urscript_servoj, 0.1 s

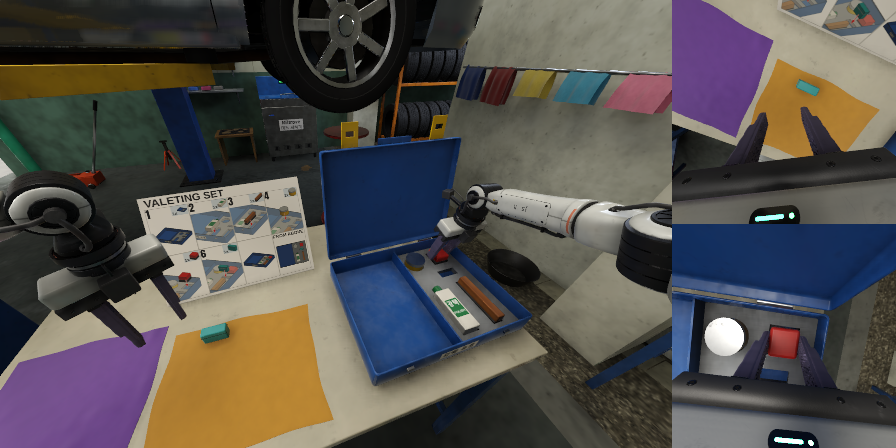R joints 87 42 -110 48 -75 57 -7, 647 -420 41, 26 5 -97, 18 -98 0, 47. L joints 114 59 -114 113 -80 83 -88, 418 279 168, 0 0 -100, 66 -75 0, 56. Torso joints 374. Base. Camera 157 -12 558, 80 -11 -59, -13 -99 0
servoj([1.5149, 0.7281, -1.9199, 0.8320, -1.3036, 0.9977, -0.1209]) # right
rq_move(161) # right
servoj([1.9843, 1.0295, -1.9852, 1.9665, -1.3960, 1.4403, -1.5351]) # left
rq_move(142) # left
set_torso([0.374])
set_base([0.000, 0.000, 0.0000])

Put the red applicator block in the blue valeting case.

rq_move(131) # right
set_base([0.000, 0.000, 0.0004])
